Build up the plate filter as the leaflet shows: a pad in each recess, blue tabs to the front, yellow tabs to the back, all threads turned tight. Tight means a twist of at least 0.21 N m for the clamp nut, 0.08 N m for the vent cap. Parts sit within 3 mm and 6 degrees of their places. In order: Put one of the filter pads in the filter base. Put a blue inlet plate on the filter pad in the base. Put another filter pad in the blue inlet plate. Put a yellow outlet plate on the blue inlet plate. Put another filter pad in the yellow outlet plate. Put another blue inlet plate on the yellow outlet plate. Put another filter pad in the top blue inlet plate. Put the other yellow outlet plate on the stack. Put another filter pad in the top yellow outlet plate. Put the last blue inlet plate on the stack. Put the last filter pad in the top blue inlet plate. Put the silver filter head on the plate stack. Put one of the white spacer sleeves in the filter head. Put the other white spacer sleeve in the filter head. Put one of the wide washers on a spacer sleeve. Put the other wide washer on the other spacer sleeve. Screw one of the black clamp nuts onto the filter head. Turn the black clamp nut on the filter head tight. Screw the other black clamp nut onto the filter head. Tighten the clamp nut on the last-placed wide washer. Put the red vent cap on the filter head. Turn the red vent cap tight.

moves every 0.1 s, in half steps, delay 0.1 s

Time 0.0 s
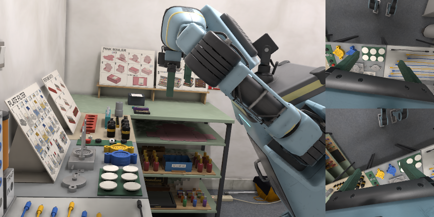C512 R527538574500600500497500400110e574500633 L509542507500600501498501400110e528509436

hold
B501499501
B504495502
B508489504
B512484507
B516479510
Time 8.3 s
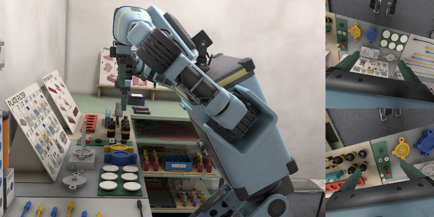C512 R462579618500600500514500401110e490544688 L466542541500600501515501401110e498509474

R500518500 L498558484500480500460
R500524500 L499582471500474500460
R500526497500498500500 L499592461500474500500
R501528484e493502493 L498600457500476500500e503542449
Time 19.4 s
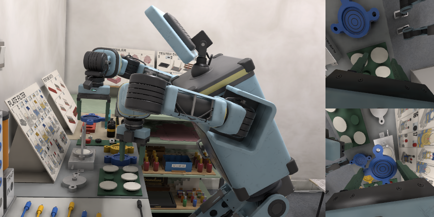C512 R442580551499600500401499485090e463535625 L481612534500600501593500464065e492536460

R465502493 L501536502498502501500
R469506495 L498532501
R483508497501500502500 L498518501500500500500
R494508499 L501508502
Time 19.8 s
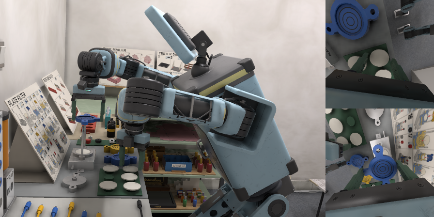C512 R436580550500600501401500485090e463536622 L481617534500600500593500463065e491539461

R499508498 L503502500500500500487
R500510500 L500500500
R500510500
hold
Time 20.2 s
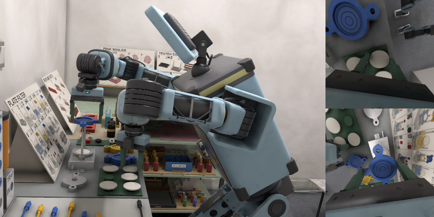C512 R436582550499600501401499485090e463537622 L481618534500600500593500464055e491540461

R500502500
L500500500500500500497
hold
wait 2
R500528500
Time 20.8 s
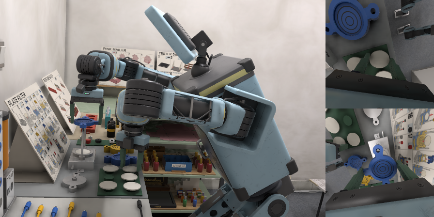C512 R436583550499600501401499485090e463537622 L481618534500600500593500464055e491540461

R500556500
R501576502
R500582500
R502588499
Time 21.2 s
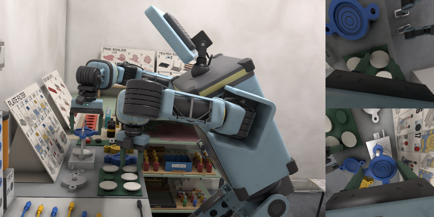C512 R436593550499600501401499485090e462542623 L481618534500600500593500464055e491540461

R502582499
R500558500
R500530500
R500510500
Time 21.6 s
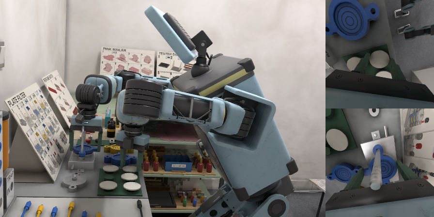C512 R436610550499600501401499485090e461551623 L481618534500600500593500464055e491540461

hold
hold
R501504502500500500511
hold
R500502500500500500500
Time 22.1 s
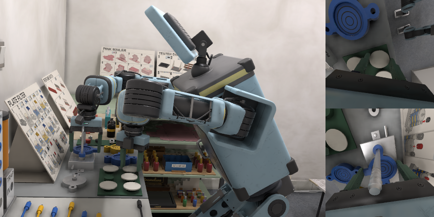C512 R436611550499600501401499485097e461552623 L481618534500600500593500464055e491540461

hold
R500488500
R500472500
R497458500500508500500e503472500
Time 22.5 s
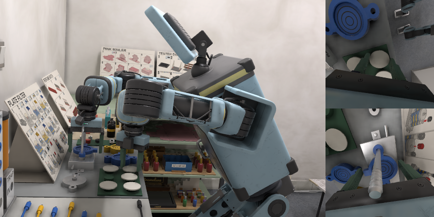C512 R436610550499600501401499485101e461552623 L481618534500600500593500464055e491540461

R497456500500524500500e503466498
R501460504500534500500e502474503
R504472512500538500500
R509484526500538500500
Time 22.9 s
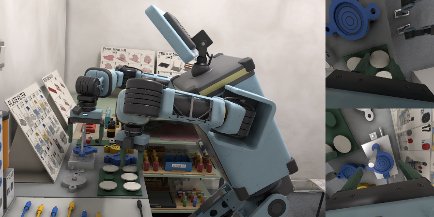C512 R436602550499600501400499496101e461546623 L481618534500600500593500464055e491540461

R512490538500538500500
R517500547500538500500
R516506550500538500500
R518510549500538500500
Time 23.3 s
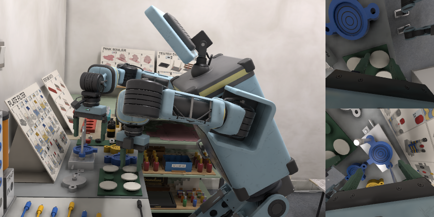C512 R438599557499600501403499525101e462544631 L481618534500600500593500464055e491540461

R519512550500538500500
R521512549500538500500
R522514548499538498500
R524516547499538498500
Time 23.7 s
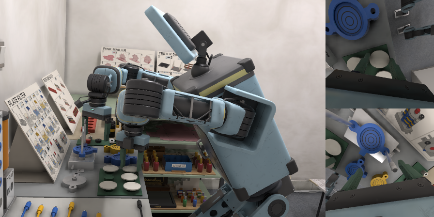C512 R442602569499600501416498554101e463545643 L481618534500600500593500464055e491540461

R527516547500538500500
R528516546502538499500e514496544 L498490501
R532516544502538499500 L495474504
R534514540500538500500 L478460514500492500500
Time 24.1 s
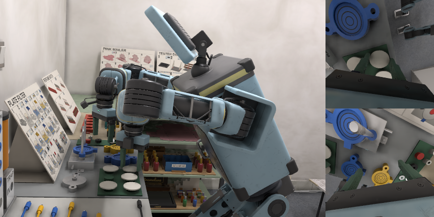C512 R448605579499600501435499576101e466545654 L481618534500600500593500464055e491540461

R537516538500538500500 L453454531500478500500
R539516534500538500500 L428456547500468500500e481474553
R543514528500538500500 L412466556500466500500
R540512521500538500500 L406472558500466500500
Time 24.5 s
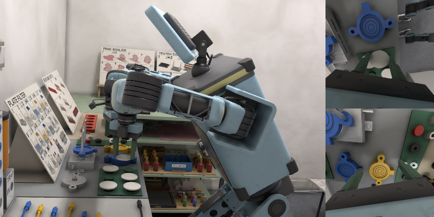C512 R455608587499600501459499591101e470546662 L471609540500600500597500477055e489535467

R530510511499536498500 L408472557500466500500
R518508504499528498500 L418476547500464500500
R507504503500514500500 L439486532501464502500
L464496516501474502500
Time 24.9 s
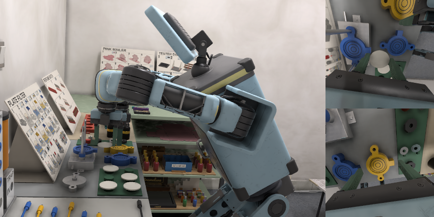C512 R462611590499600500483499599101e472547666 L452603551501600500600499503055e484535483

L486500505501488502500
hold
L500500500
hold
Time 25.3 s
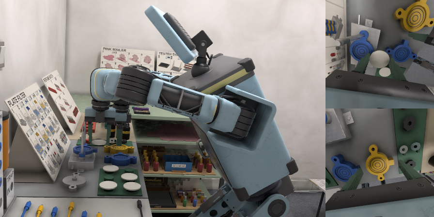C512 R462611590499600501485499599101e472547666 L447602553500600500599500515055e483535486

R502512499 L487502499
R502536499502502499500 L467508495
R502546499e495514496 L448514493
R500532500 L440514492
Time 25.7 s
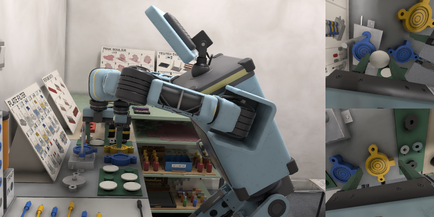C512 R462614590499600501485499599101e471549666 L444603553500600501599500515055e482536487

R500512500 L450514492
L469518495
R500500500500500500479 L485518496
R500500500 L494516499
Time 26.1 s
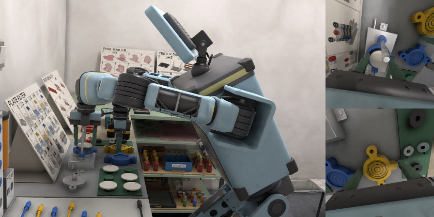C512 R462619590499600501485498599101e471550665 L434606551500600501599500515055e481541491

L498512501
hold
hold
hold
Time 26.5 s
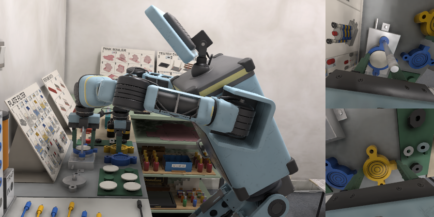C512 R462619590499600501485498599090e471550665 L433609551500600500599500515055e480542491

hold
L500500500500500500510
hold
hold
hold
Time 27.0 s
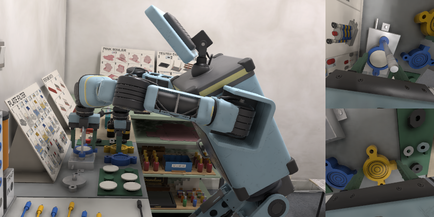C512 R462619590499600501485498599090e471550665 L433608551500600500599500515065e480542491

L503486500
L507462500
R500496500 L526452496
R500488497 L555462490e513462466
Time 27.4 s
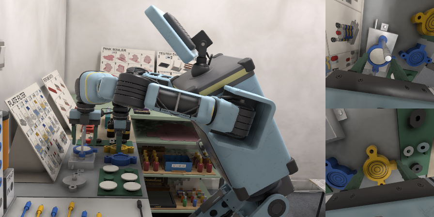C512 R462619590499600501485498599090e471550665 L434605551500600500599500515065e481540491

R497480490500492500500 L577480477e519464444
R492474479500476500500 L588498459
R489470468500464500500 L591512445
R486468461500462500500 L591522435
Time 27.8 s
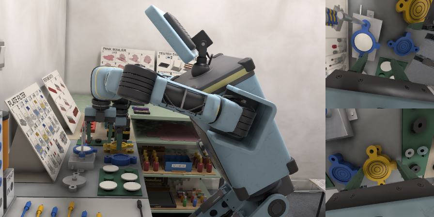C512 R462615588499600501478499597090e470548663 L448600547499600500599501514065e485533479

R485468459500462500500 L586528428499500498500
R484466460500462500500 L580530423
R484466460500462500500 L574530422e546502420
R484464460500462500500 L572530421
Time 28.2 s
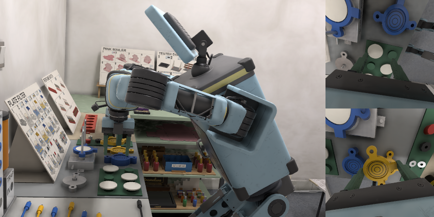C512 R459608579499600501451498587090e467546655 L467605532499600500599501514065e492533461

R484464460500462500500 L561528434
R484464460498462501500 L544524451
R482466461500464500500 L525516472
R480466462500464500500 L509508489
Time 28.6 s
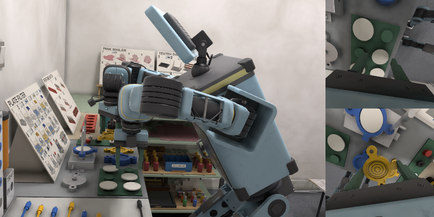C512 R455599570499600501426499567090e464543647 L481612517500600500599500515065e502535447

R478464462500462500500e495480459
R478466462500462500500 L500500500
R476466463500462500500
R475466466498462501500
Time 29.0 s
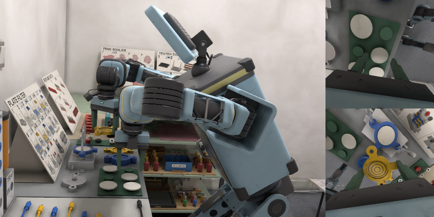C512 R450592561500600502410499544090e463539638 L481612517500600500599500514065e503536446

R471466467498462501500
R471468469500462500500
R469470471500462500500
R467472475500462500500
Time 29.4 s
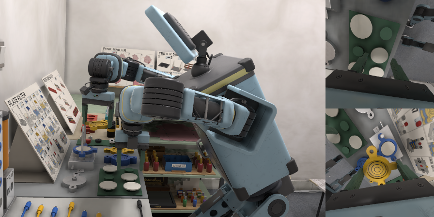C512 R445585555499600501402499520090e463538630 L481612517500600500599500514065e503536446

R470474482500462500500
R476478490500462500500
R485486496500470500500
hold
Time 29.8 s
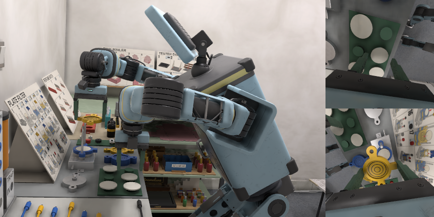C512 R438579551500600501401500489090e463536623 L481612517500600500599500514065e503536446

hold
hold
R480502497 L500520500
R464502494 L500538500
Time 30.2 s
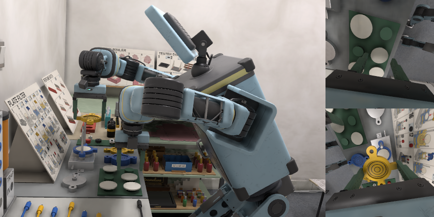C512 R438579551500600501401500486090e463536623 L481612517500600500599500514065e503536446

R468506493 L499534498
R482508498 L499516498
R493510500 L500506500
R498510501 L501502502500500500487
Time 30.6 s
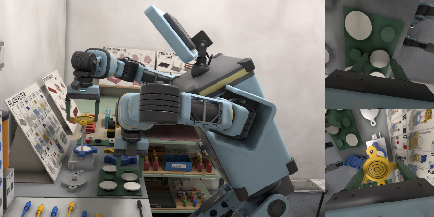C512 R432580550500600501401500486090e463537620 L481618516500600500599500514065e502540446

R500516500
R500522500
R502536499
R502550499
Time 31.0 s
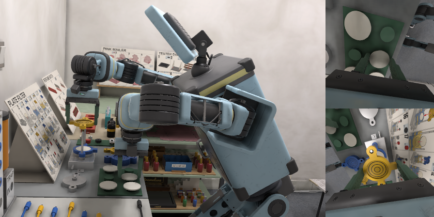C512 R432584550500600501401500486090e463539620 L481618517500600500599500514055e502540446

R500562500
R500568500
R501572502
R500570500
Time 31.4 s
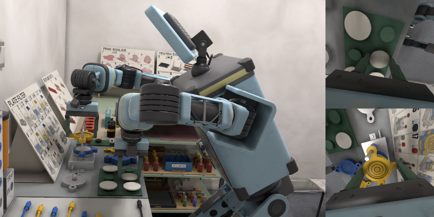C512 R432598550500600501401500486090e461546621 L481618517500600500599500514055e502540446

R500550500e498518501
R500526500
R500508500
hold
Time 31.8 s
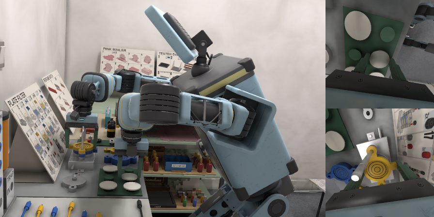C512 R432607550499600501401500486090e461550621 L481618517500600500599500514055e502540446

hold
R501504502500500500511
hold
hold
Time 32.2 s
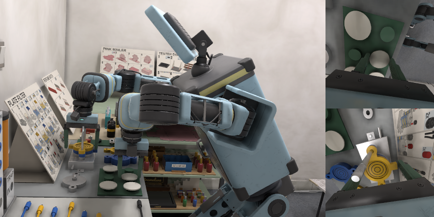C512 R432607550499600501401499486101e461550622 L481618517500600500599500514055e502540446

hold
R500498497
R499488498
R500478500500496500500
R503474500500484500500
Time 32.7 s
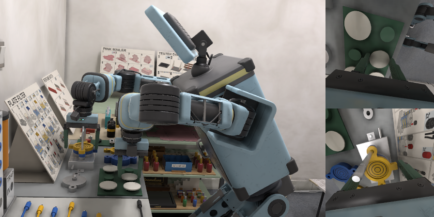C512 R432607550499600501401499486101e461550621 L481618517500600500599500514055e501540446

R507474503502470499500
R519476506500462500500
R534480510500460500500
R546484516500462500500
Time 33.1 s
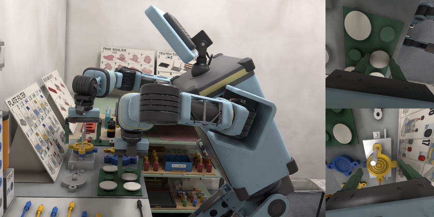C512 R433602550499600501404500471101e461547623 L481618517500600500599500514055e502540446

R550488521500462500500
R552490524500462500500
R551492527502462499500
R548492529502462499500
